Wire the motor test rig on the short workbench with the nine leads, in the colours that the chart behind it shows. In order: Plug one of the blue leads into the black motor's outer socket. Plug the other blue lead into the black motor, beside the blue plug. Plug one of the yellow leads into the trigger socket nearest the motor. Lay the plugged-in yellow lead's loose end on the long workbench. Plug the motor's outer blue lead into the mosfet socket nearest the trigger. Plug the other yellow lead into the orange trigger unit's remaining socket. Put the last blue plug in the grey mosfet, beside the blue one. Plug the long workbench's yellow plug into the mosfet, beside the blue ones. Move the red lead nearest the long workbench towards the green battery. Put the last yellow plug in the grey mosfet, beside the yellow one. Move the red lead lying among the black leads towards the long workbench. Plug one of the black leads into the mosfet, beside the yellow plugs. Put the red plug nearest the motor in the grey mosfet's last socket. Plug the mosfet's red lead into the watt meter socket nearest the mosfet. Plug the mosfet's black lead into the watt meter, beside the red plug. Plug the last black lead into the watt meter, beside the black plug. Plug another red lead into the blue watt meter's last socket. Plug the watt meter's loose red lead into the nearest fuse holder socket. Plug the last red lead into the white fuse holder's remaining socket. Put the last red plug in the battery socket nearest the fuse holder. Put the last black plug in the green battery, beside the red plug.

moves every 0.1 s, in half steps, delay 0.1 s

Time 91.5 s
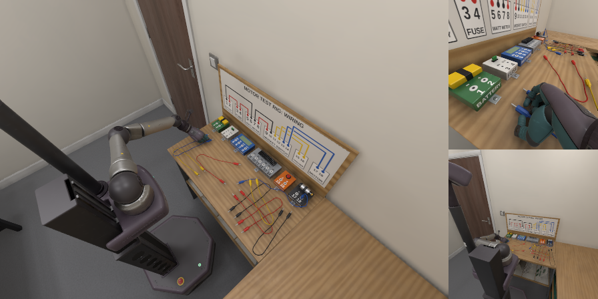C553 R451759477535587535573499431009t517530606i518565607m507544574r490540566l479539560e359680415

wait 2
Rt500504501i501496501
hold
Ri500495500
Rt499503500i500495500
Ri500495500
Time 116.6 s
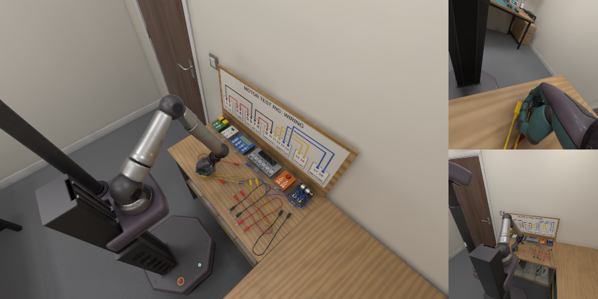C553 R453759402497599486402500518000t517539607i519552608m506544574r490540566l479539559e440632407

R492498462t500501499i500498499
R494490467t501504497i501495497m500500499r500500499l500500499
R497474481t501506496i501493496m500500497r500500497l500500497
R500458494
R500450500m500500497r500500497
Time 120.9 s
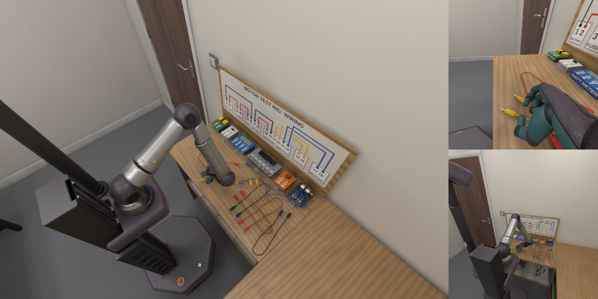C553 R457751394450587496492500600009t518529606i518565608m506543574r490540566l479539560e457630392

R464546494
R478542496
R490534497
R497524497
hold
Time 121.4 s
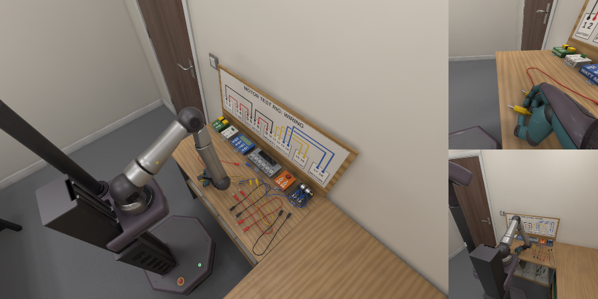C553 R453759393450587496492500600009t518529606i518565608m506543574r490540566l479539560e459636393

hold
Rt499500501
hold
Ri499500501
hold
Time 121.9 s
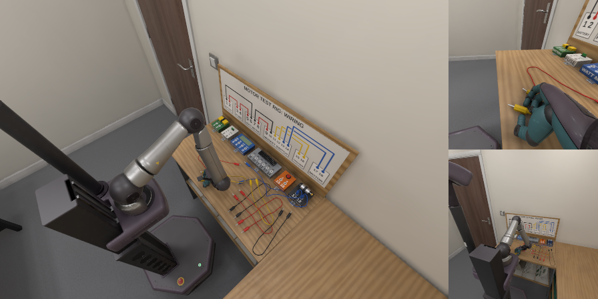C553 R453760393450587496492500600009t518530606i518565607m506543574r490540566l479539560e460636393

Rt499502501i499498501
Rt499505500i500495500
hold
Ri501495500
Ri500496500
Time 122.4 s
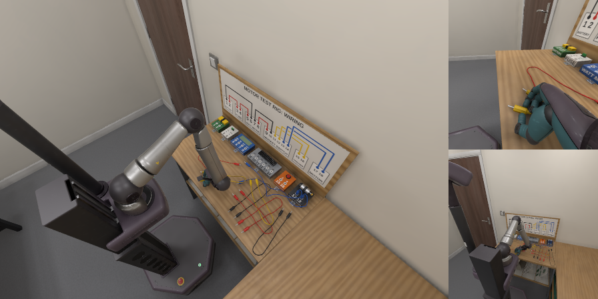C553 R453760393451587496492500600003t518534606i518561607m506543574r490540566l479539560e459636393

Ri500496500
Rt499499500i500498500
Rt500503498i501495498m500500498r500500498l500500498
Rt500506497i501493497m500500497r500500497
R499496496t500507497i501492497m500500497l501500497
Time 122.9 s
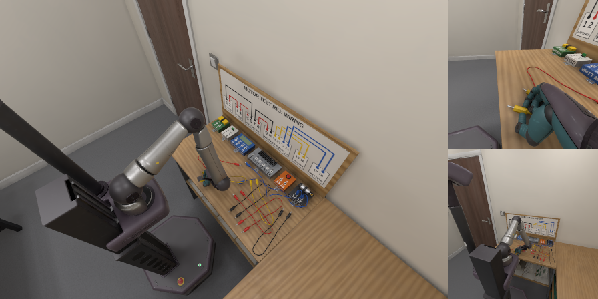C553 R453760393451587496492500600001t518534605i519558607m506543573r490540564l479539558e460636393

R499488498m500500497r500500497
R499474498m500500497r500500497l501501498
R499462498t500504498i501495498m500500497l501500498
R501462498t500503499i500497499m500500497r500500497l500500498
R499472498m500500497l500500498
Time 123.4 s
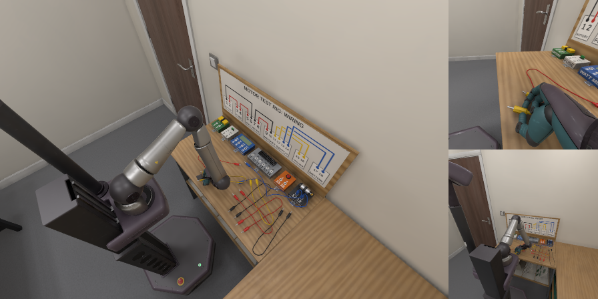C553 R453755393451587496493500600001t518534606i518558608m506543568r490540561l479540555e458632392

Rr500501498
Rm500501498l500501499
hold
Ri501496498r499501499l500501499
hold
hold
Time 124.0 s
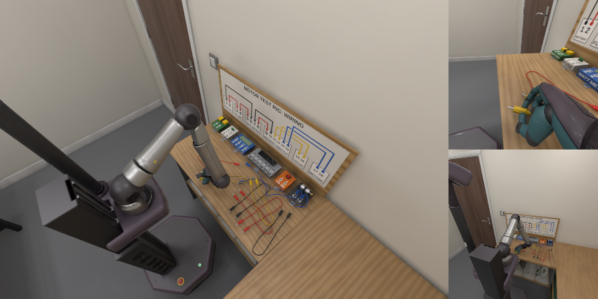C553 R453753393450587496492500600002t518534606i518558608m506544565r490541558l479541553e457631392

hold
hold
hold
R500500500
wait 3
R510496486501500496500t501504498r500501500
R527492470502500492500t501505498i501495497m500500499r500501499
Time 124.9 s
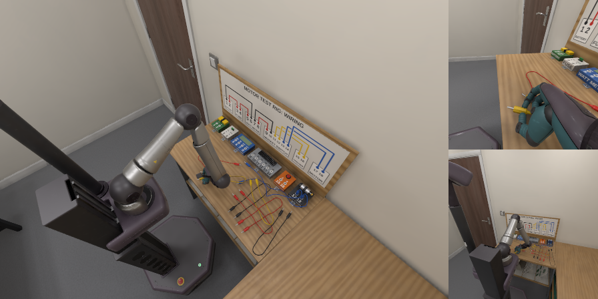C553 R453753393450587496492500600002t518534606i519558608m506544565r490541558l478541553e457631392

R555484444502500484500m500501498l500501499
R577478422502500478500t500506498i501494497r500501498
R594474406501500473500
R600472399502500471500l500500499
R605472398502500469500
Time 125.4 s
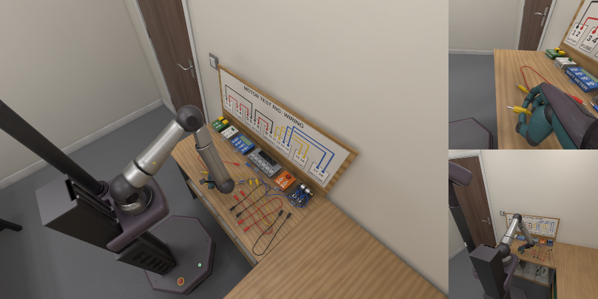C553 R466750381462592497492500600002t517534606i519558608m506545563r490543556l478542552e462628384

R604472400503500468500
R606474401503498468500
R607474403503498468500
R609476405503498466500
R610476408502500463500
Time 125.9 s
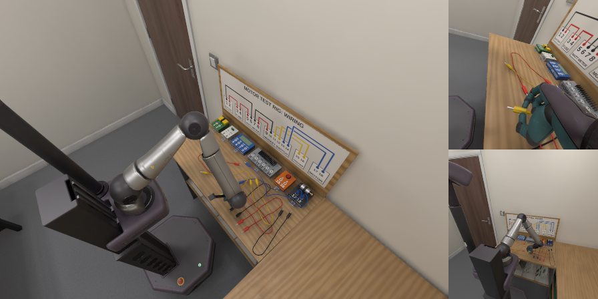C553 R488745361483599499492499600002t517534606i519558608m506545563r490543556l478542551e468626372

R614476411502500461500
R615476413502500461500
R617476420503500459500
R620478427503500457500
R625480439503500453500t502506497
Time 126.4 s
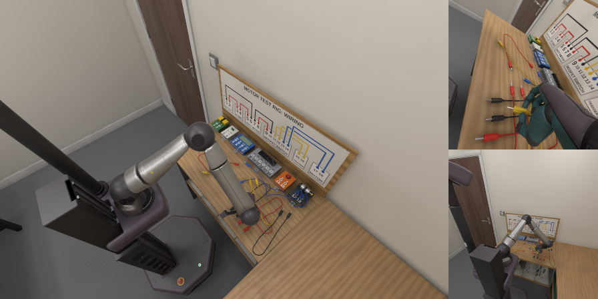C553 R513741344509600501492500600002t517534606i519558608m506545563r490543556l478542551e473627360

R628480450503498451500m500500499
R629482469504498447500t501507497i501493497
R625484489505498445500t501508496i501492496
R620488516505500443500t501510495i502491495
R611492543505500443500t501511495i502490495
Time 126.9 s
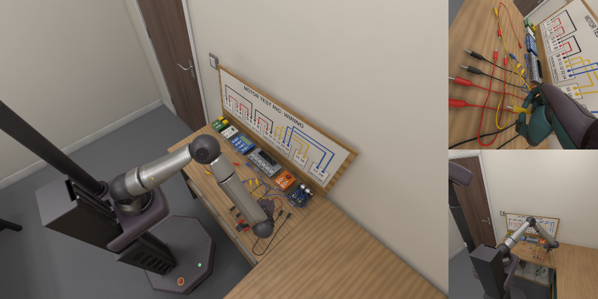C553 R540737337542591504490500600001t518535606i518557608m506545562r490543556l478542551e477630351

R599494571505500443500t501512494i502488493
R587496590504500447500t501513494
R569500604504500454500
R553502608505500460500
R539502608503500466500
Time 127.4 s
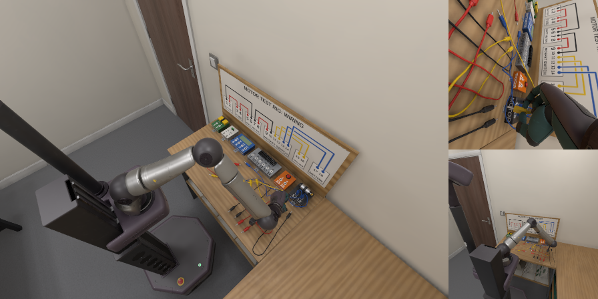C553 R560736352571570507490500599001t517535606i518557608m506545562r490543556l478542551e478634354

R530504602504500470500
R521504597502500476500
R517504590502500478500t501509496i502491496
R513502582501500480500t501505497i501494497
R510502575502500484500
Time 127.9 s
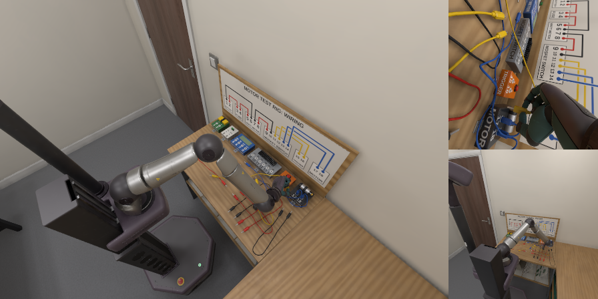C553 R567736371583556508490500599001t517535606i519557608m506545562r490543556l478542551e477637361

R507502558501500488500t501506497
R505502543
R502500523502500494500
R501498513
hold
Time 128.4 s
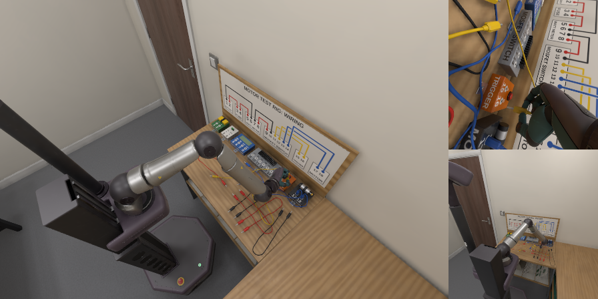C553 R569737381586550509490500599002t517534606i518557608m506545562r490543556l478542551e477639364

hold
hold
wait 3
R496498499
hold
hold
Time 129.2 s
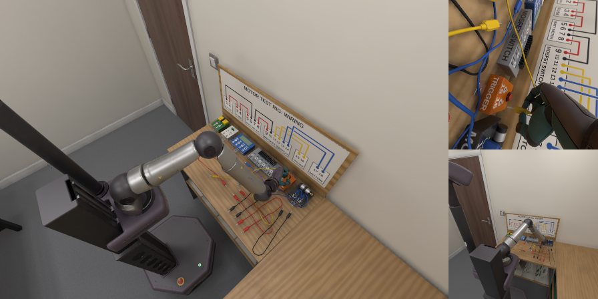C553 R568737382587549509490500599002t517534606i518557608m506545562r490543556l478542551e477639364

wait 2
R496502501502500499500
R496508501506500500500
R494516500508500500500
R494520500510500501500
R494520500
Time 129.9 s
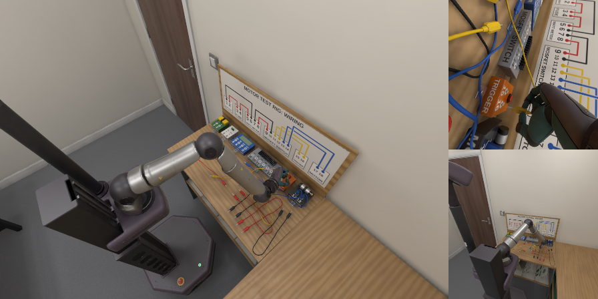C553 R568739382587549511490496599002t517534606i518557608m506545562r490543556l478542551e478641364

R496518499
R499516498
R499518498
R499514498
R498510499
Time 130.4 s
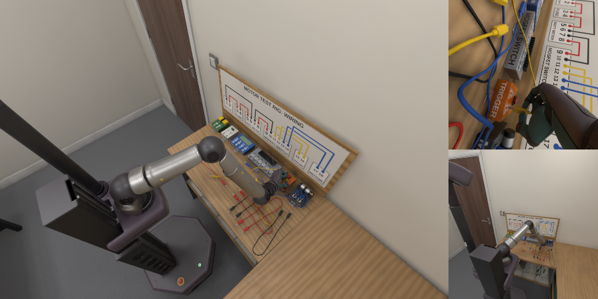C553 R568742382587549512490494599002t517534606i518557608m506545562r490543556l478542551e479644363

Ri501493497
Rt501508497i501492496
Rt502509496i502491495
Rt502511495i502490494
Rt502512495i502489494
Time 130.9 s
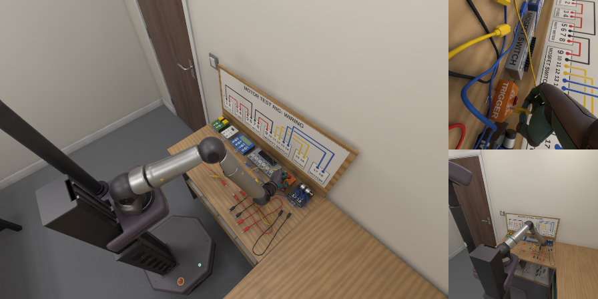C553 R568743382587549512490494599001t517535606i519557608m506545562r490543556l478542551e479644363

Rt502513494i502488494
hold
Ri503488493
R497504497t504518489i504483489m500500501
R497506497t504522486i505480486
R497508495i505479486
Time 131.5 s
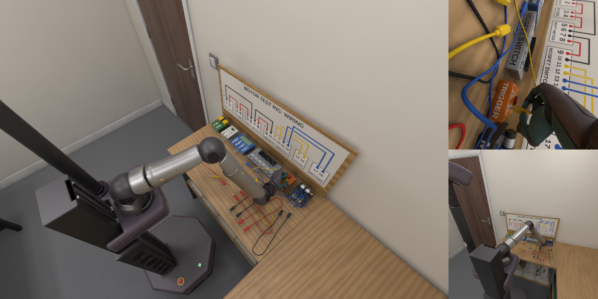C553 R568743382587549512490494599001t516535606i518557608m506545563r490543556l478542551e479645363

R497514495i505479485
R496520493
R496522491
R495524488
R497528489
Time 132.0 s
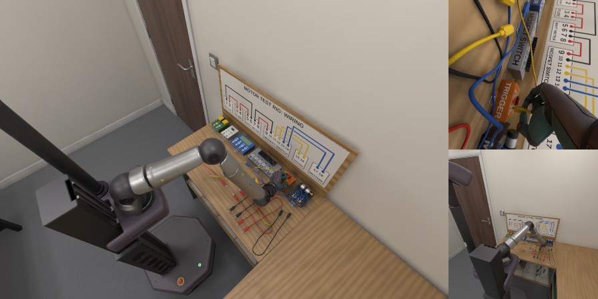C553 R568744382587548512490494599000t516536606i518557608m506545563r490543556l478542551e480646362

R495530486
R494530484
hold
R492522483
hold
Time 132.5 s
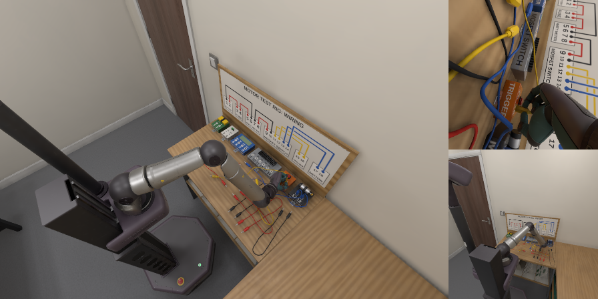C553 R568746381587548513489493599000t514537605i518558608m506545563r490543556l478542551e480648362

hold
R496508493
R498498499
R499494502
R499492502
R500492500
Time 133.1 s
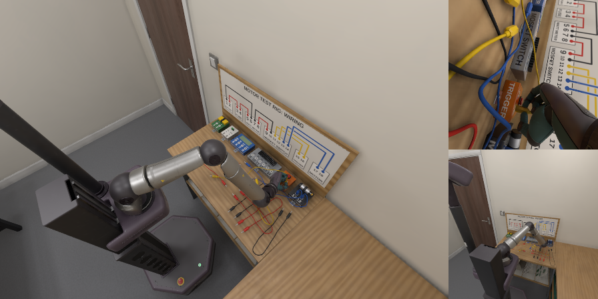C553 R568746381586549512490494599000t516537605i518558608m506545563r490543556l478542551e480647362

Rt505519488i505479486m500500499
Rt504515492i504483490r500501499l500500499
Rt503514493i503484491
Rt503516491i504482489
Rt503519489i504481487l501500500
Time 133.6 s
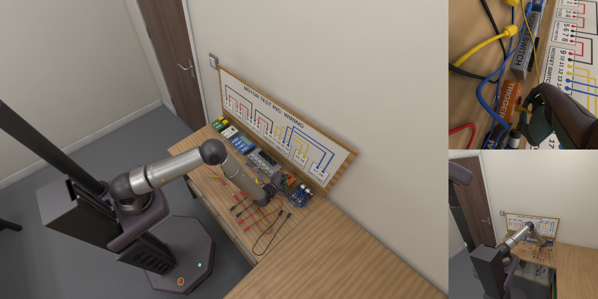C553 R568746381587549512490494599000t517536606i519557608m506545562r490544555l478542550e480647362

Rt503517490i503483489m500500501r500499501l501500501
Rt502507496i501493494m500499505r500497503l501499503
Rt501496501i499505498m500497508r500498505l501498507
Rt501492501i499510500m500499507r500498509l501498505
Rt500490501i499510500r500499508l500499504
Ri499507501m500500502r500500507
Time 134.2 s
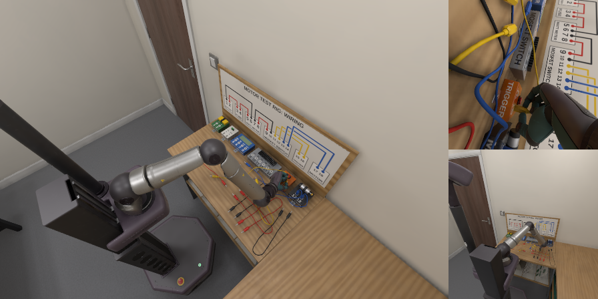C553 R568745381587548512490494599007t518531606i518564607m506543570r490540562l479540556e480646362

Rt500497500i500502500m500500504r500500503l500500502
Ri500499500
R494498500t500501500l500500502
R486494498r500500499
R471488492501502504500
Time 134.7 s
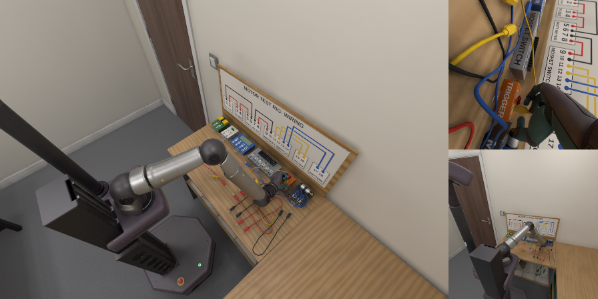C553 R568745381587549512490494599014t517526607i517567608m506543574r490540567l478540559e480646362

R452480485499506512500
R433476471499516525500
R417472461497526541500
R407472452499536556500
R404474451501540565500
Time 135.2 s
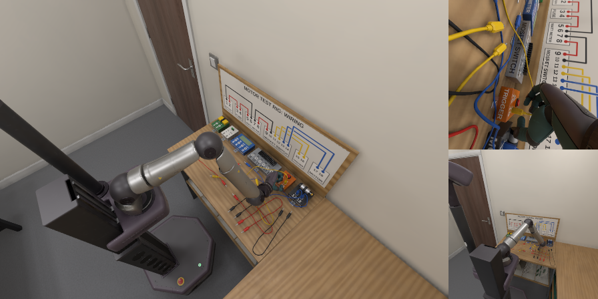C553 R557742377579561504500494600013t517527607i517567608m506543574r490540566l478540559e475632364

R407478454506544570500
R413484462510544571500
R423490471514544570500
R431496481518544569500
R442500490523544567500
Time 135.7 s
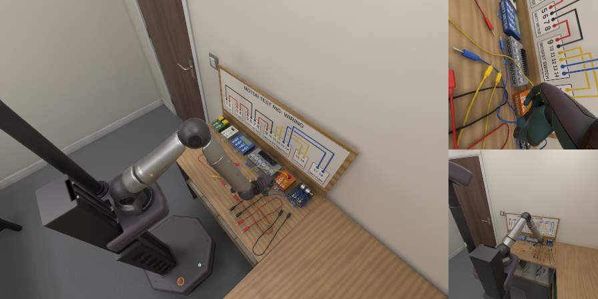C553 R538740368542590491531496595013t517527607i517567608m506543574r490540566l478540559e467617360

R454506500526544565500
R468512512530544564500
R480518519535544561500
R495524528540544559500
R507528535543542555500
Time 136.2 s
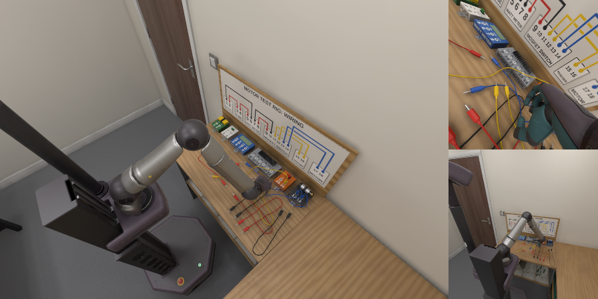C553 R529742370498600504559498581013t517527607i517567608m506543574r490540566l478540559e470620357

R519530543543538549500
R530532543540534542500
R531528538533528532500
R525522530525522521500
R516512519515514512500
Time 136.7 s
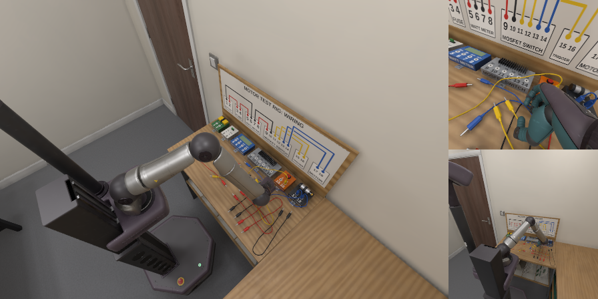C553 R532748379472590534577500564013t517527607i517567608m506543574r490540566l478540559e477633354

R508506510
R503502505504504501500
hold
hold
hold
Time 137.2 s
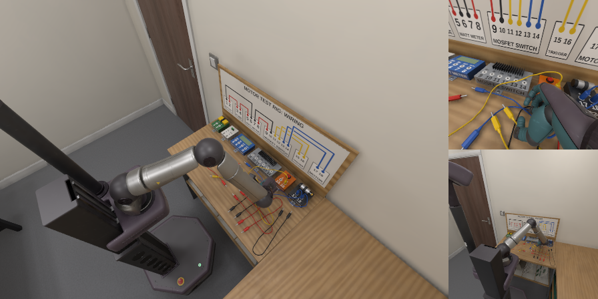C553 R534749382471587540580500560013t517527607i517567608m506543574r490540566l478540559e478635353

R491494502500490500500t499497500i499503500
R484490506500480500500
R465482513500460500500t500497500
R446476523500444500500i500501500
R421474532500430500500
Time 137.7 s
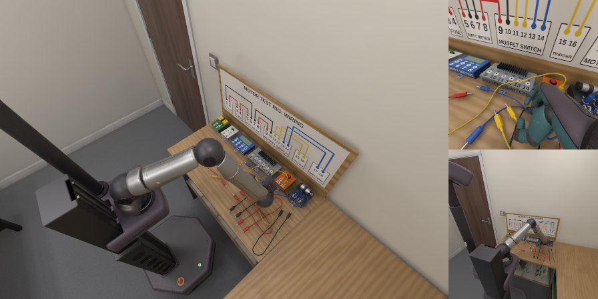C553 R531748383466587536572500570018t517524607i517570608m506543574r490540566l478540559e478635355

R402476540500424500500
R390480545500424500500
R383486547499426502500
R383492547499428502500
R384496545499430502500
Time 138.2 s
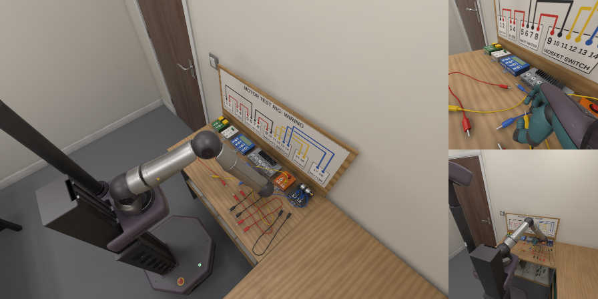C553 R511744390453587514529500596018t517523607i517570608m506543574r490540566l478540559e475632364

R384502545502430501500
R382506546501426502500e473498559
R386514545499424502500
R395516542499424502500
R412520532500430500500
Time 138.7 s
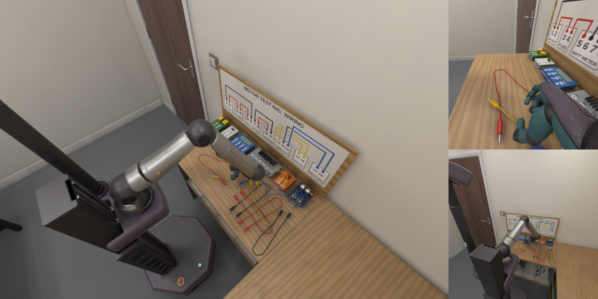C553 R488745399452587490479500598018t517523607i517570608m506543574r490540566l478540559e469632376

R431520525500440500500
R454516516500454500500
R472512511500470500500
R486506505500482500500
hold
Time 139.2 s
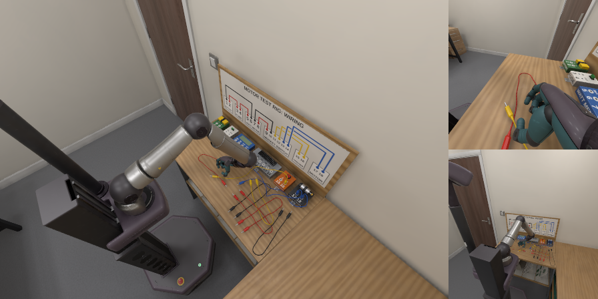C553 R477749403458587474446500584018t517523607i517570608m506543574r490540566l478540559e465635384

R496500499
hold
hold
hold
R490506491500510500500t500502500i500499500
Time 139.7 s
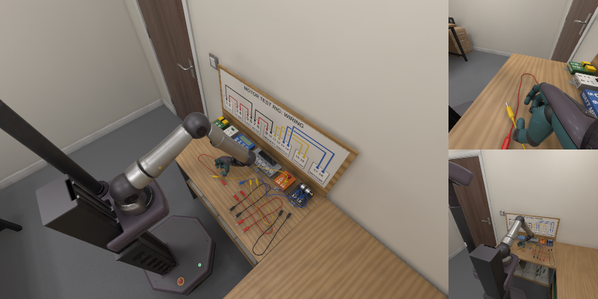C553 R476749403459587472444500583018t517523607i517570608m506543574r490540566l478540559e465635385

R479516484500522500500t500504499i501496499m500500499r500500499l501500500
R466530474500534500500t500503500i500497500m500501500r499500500
R460540470500540500500t500505498i501495498m500500499r500500499l501500499
R468544475500532500500t500501500i500500501m500500501r500500501l500499501e520508472
R479544484500520500500t500503499i500496499m500500499r500500499l500499500
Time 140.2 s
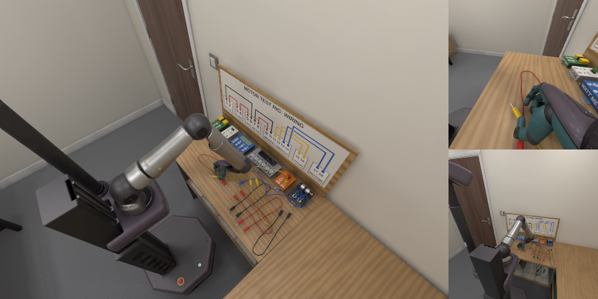C553 R471755399454587481462500592011t517529605i518566607m506544574r490540565l479539559e467634381

R490534491t500498501i499501501m500500501r500500501l500500501
R495524496
Rm500500501
R499506498i500501500
hold
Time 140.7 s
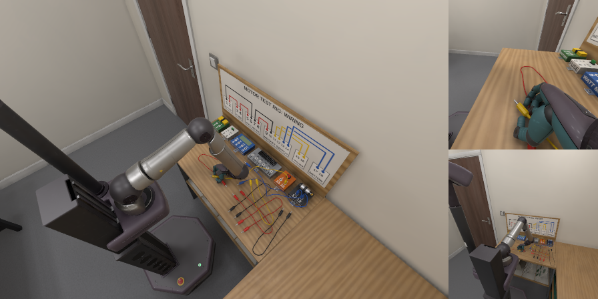C553 R470759398453587483465500594012t518527606i518566607m506543574r490540566l479539560e469637380

hold
Rt500504501i500496501
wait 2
Rt499503500i500495500
hold
Rt499502500i500495500
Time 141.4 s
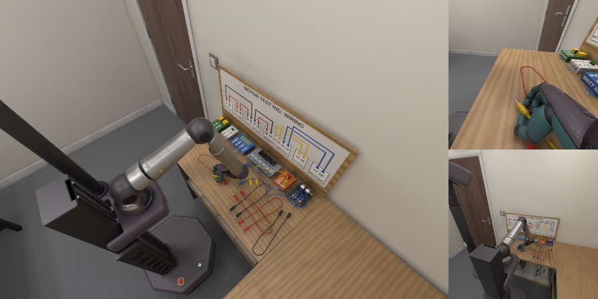C553 R469759399453587483465500594007t518531606i518563608m506543574r490540566l479539560e469637380

Rt499497500i500495500
hold
Ri501495500
Ri501495500
Ri501495500
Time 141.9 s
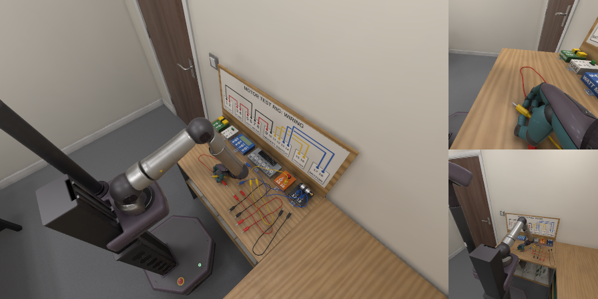C553 R469759399453587483465499594006t518530606i518559608m506543574r490540566l479539560e469637380

Ri500499500
Rt500503499i500497498m500500499r500500499l500500499
Rt501506498i501495497m500500497r500500497l500500497
R499502496t501508498i501493496l501500497
R499496496i501493497m500500497r500500497
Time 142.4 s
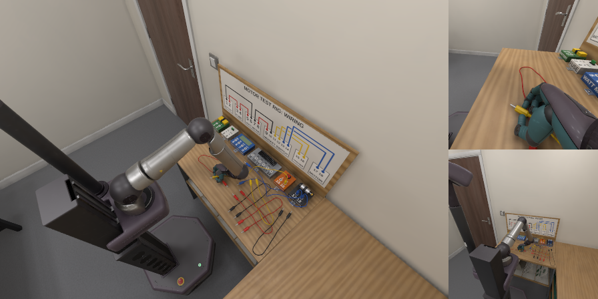C553 R469760399453587483465500594002t518532605i519557607m506544573r490540564l478539558e469637380

R499486496t500506498i501492497m500500497r500500497l501501498
R499470496m500500497l501500498
R497450497m500500497r500500497l500500498
R495430495500502500500t500502499i501494498m500500497r500500497l500500498
R492414490i501495498m500500497l500500498
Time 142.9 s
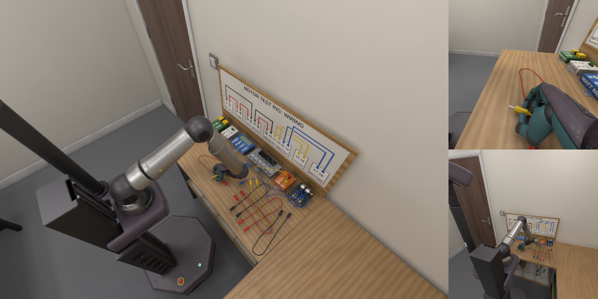C553 R469755398454587483465500594001t518534606i519557608m506544568r490540561l479540555e467632379

R489406480m500500497r500501498l500501498
R483402471m500501498
R480410453500498500500i501494497r500502499e465422470
R478422438500494500500t500503498i501493496l500501499
R477438419500488500500t500504498m500500499r499501499
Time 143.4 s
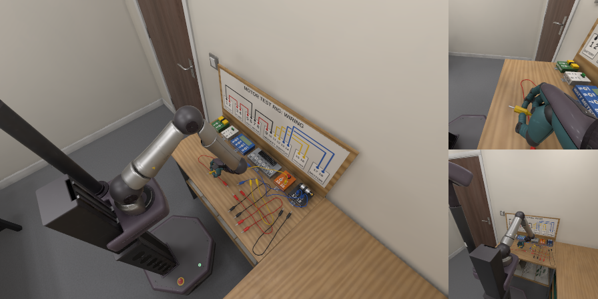C553 R467737393454587483466500594002t518534606i519557609m506545565r490541558l479541553e460616375

R476450406499484502500i501492495r499501498l500501499
R479462397499480502500t501505497i502491495m500500498
R486472391499478502500t501506497r500501499
R497482389499476502500
R508490388500476500500
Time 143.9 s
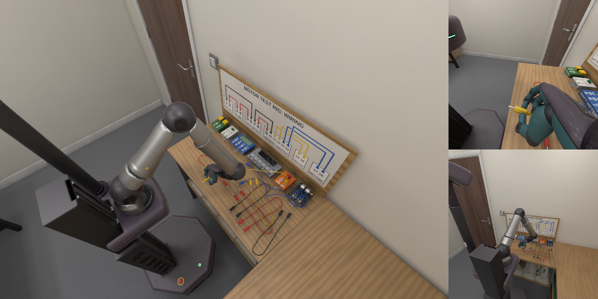C553 R463728374456587478455500589001t518534606i520557609m506545563r490542556l478542551e458609369

R516498390500474500500i500491495
R521506392500474500500e529518469
R528520406499476502500t501505497
R533536426499482502500t501503498i501494497r500501499l500500499
R539558457t501502499i501495498
